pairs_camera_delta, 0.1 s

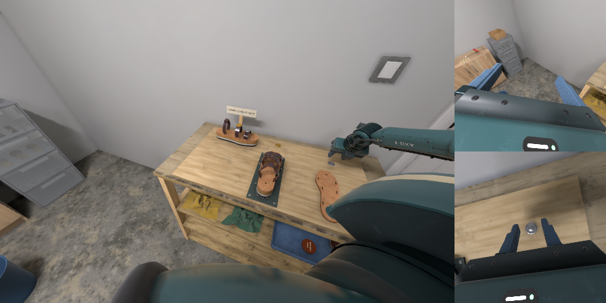R 498 20 687, 18 36 91, 93 25 -28, 45. L -536 26 111, -51 -30 81, 84 5 54, 110. Base. Head -26 40. Camera 1325, 0 -77 -64

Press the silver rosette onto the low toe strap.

R: position x=+0 y=+0 z=+0 rotation rx=+0.0 ry=+0.2 rz=+0.0 | L: position x=+0 y=+0 z=+0 | base forward=+0 left=+0 turn_left=+0.0
